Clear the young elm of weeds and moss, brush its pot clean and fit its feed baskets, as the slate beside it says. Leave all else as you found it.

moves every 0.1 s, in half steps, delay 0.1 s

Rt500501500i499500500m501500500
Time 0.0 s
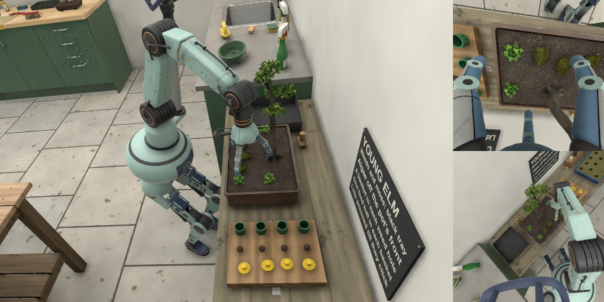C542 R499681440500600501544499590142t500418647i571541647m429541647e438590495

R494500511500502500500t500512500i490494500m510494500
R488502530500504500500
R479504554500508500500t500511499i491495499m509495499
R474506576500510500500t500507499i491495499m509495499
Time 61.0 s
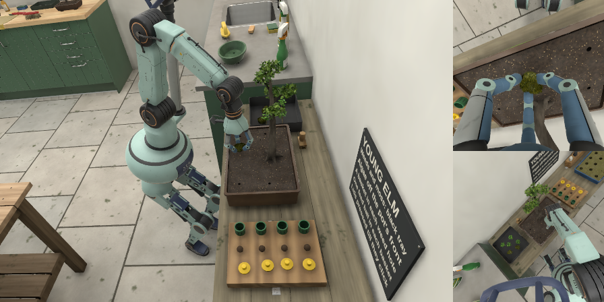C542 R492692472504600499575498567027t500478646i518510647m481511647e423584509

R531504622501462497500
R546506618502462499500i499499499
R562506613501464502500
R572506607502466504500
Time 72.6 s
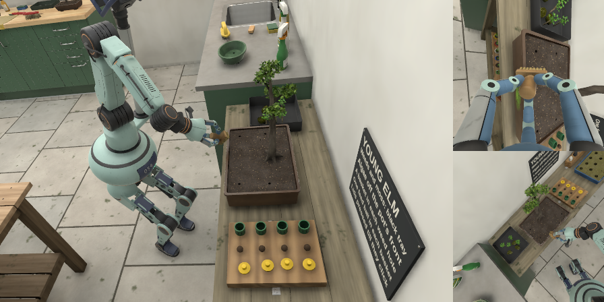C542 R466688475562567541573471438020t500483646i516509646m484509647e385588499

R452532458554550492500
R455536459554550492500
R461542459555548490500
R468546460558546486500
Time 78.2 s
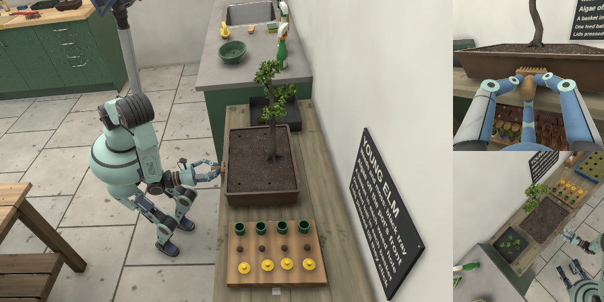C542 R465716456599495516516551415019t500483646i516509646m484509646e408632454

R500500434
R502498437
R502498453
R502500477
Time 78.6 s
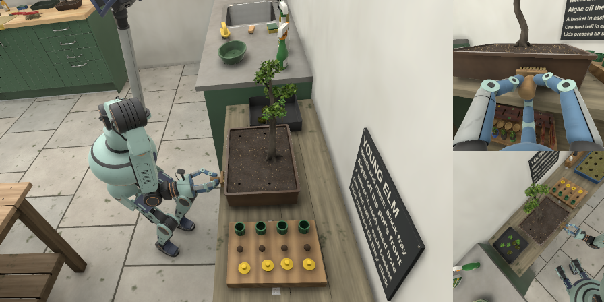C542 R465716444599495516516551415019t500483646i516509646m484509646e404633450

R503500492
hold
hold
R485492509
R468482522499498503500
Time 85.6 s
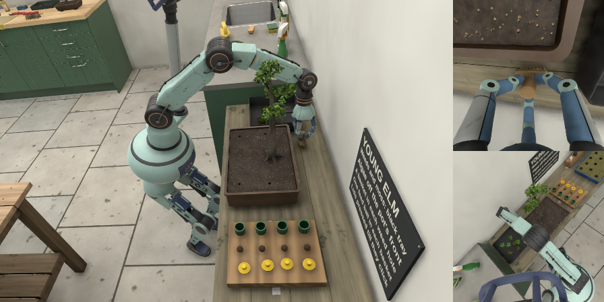C542 R559714498496598480554519582023t500482647i518510647m483510647e482618510

Rt500488499i510506499m490506499
Rt500489500i508505500m492505500
Rt500493500i505503500m494503500
hold
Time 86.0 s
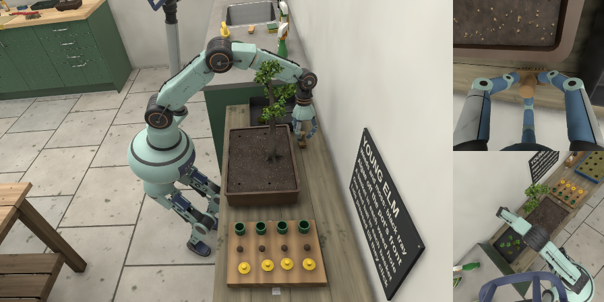C542 R559714498496598480554519582043t500470646i526515646m475515646e482618510

hold
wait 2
R500478500
R500452500
R498428501
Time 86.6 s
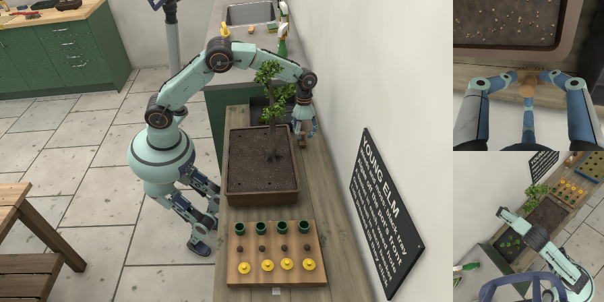C542 R559711498496598480553519582044t500470647i526515646m474515646e481616510

R495416503
R478418506
R455436512501500497500
R423456520504500494500
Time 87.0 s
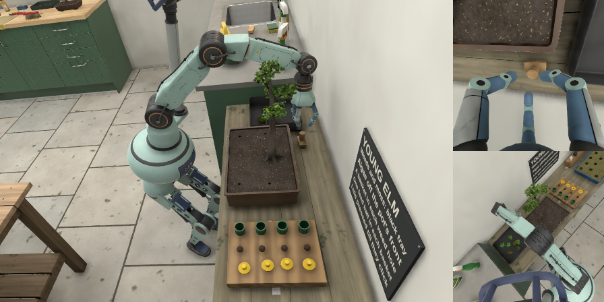C542 R555694499496598480553519582044t500470647i526515646m474515646e472607510

R400470527506500493500
R385476527506500495500
R380478523508502494500
R376478505508508494500
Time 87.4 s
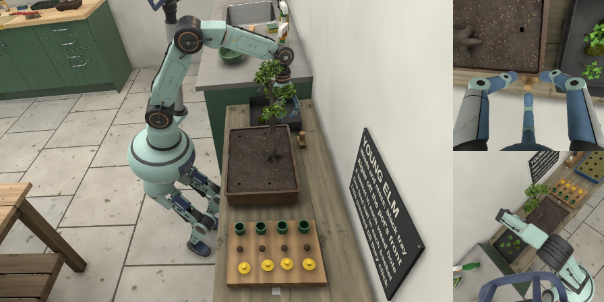C542 R533688505502599484554512583045t500470647i526515646m474515646e448591510

R375478483509512496500
R385480457511518499500
R393482433510524502500
R410484416508528503500
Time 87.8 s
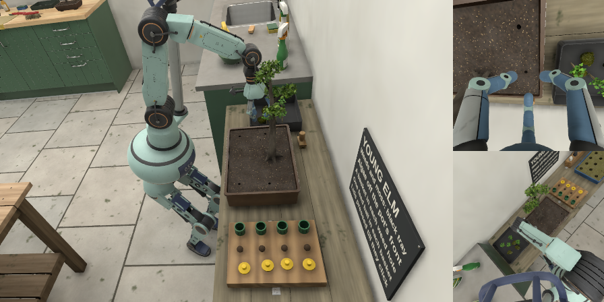C542 R507683500505599491564504577045t500470647i526515646m474515646e423584508

R421484402507530501500
R435484389504532498500
R451484382500532496500
R469484378497532495500
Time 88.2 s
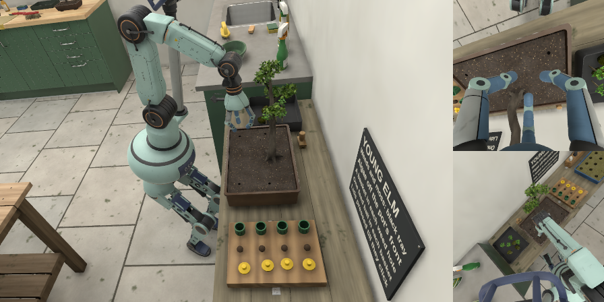C542 R491680478505600495579500561045t500470647i526515646m474515646e415582513

R484484373494534492500
R494486370491534491500
R498486368491534491500
R498486368490534489500
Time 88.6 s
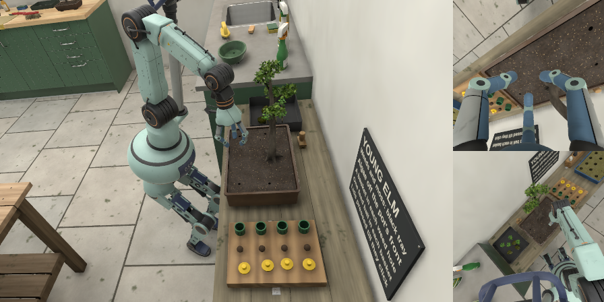C542 R488676451510599490592495540045t500470647i526515646m474515646e423583511

R499486370489534490500
R499488381491532491500
R500490392491528491500
R500492414492522493500
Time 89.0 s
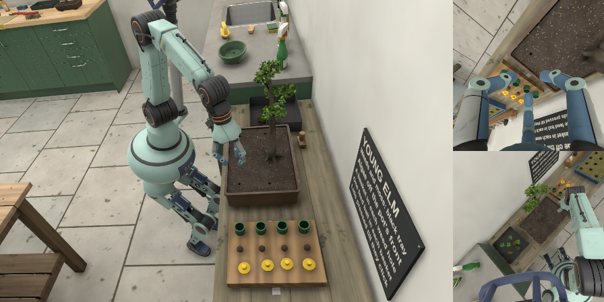C542 R488673425514597482598490517045t500470647i526515646m474515646e430586501

R500494438493516494500
R501496469
R500498491
hold
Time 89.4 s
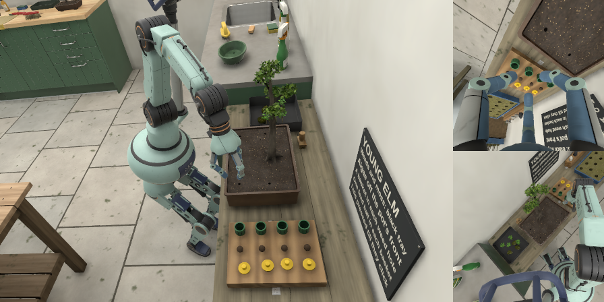C542 R488672414515596477599487508045t500470647i526515646m474515646e432587498

hold
hold
B499498501
B499496504
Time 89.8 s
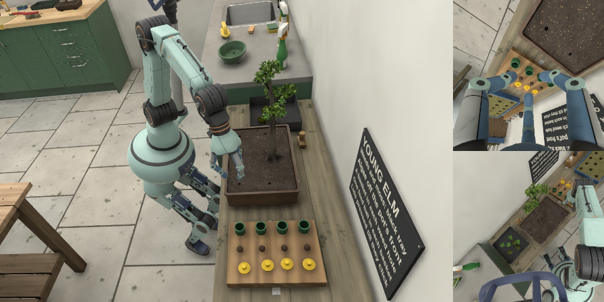C542 R488672414515596477599487508045t500470647i526515646m474515646e432587497

B499493508
B498491511
B497488513
B497485515
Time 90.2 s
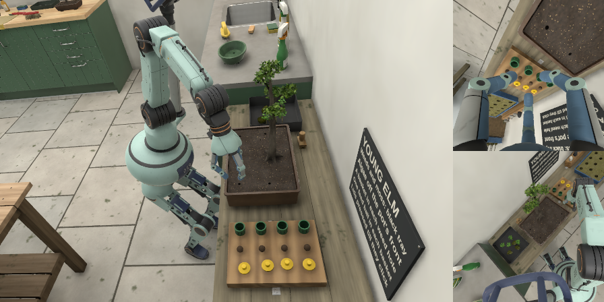C542 R488672413515596477598487512045t500470647i526515646m474515646e430587495

R499500498 B497483519
B497480522
B496478524
B495476526
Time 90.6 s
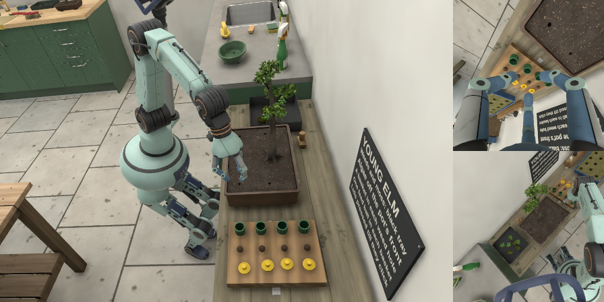C542 R489672410517596478598487518045t500470647i526515646m474515646e426587489

B495474529
B495472531
B495469533
B494467535
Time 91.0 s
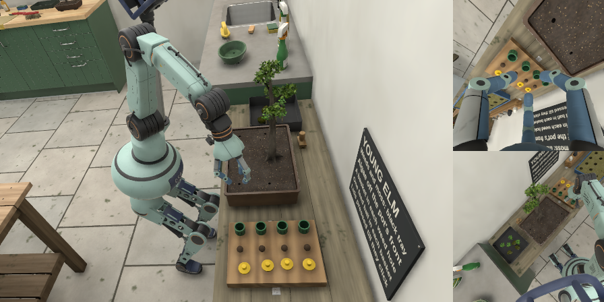C542 R491672408519596480595487527045t500470647i526515646m474515646e421587479

B494467536
B494466537
B494464539
B493463540
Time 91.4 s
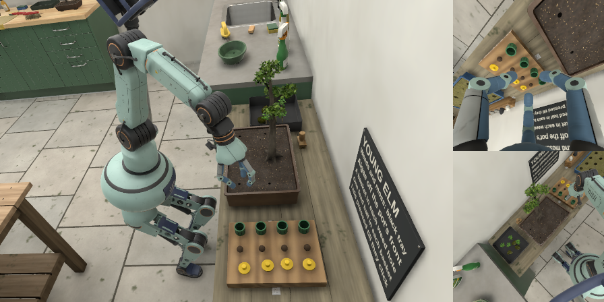C542 R494672404521596482592487538045t500470647i526515646m474515646e416587467

B493461542
B493461542
B494461542
B494460543
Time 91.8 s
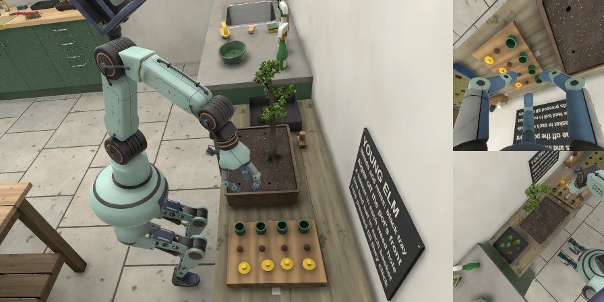C542 R497672400523596485586487549045t500470647i526515646m474515646e412587453

B493460544
B493461543
B493461542
B493461542
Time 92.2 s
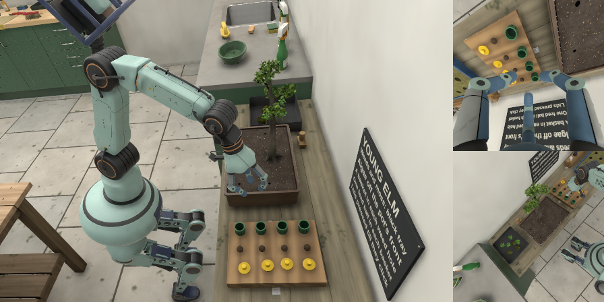C542 R501672397525596488579487560045t500470647i526515646m474515646e410587438

B494462542
B494462541
B494464539
B494465538
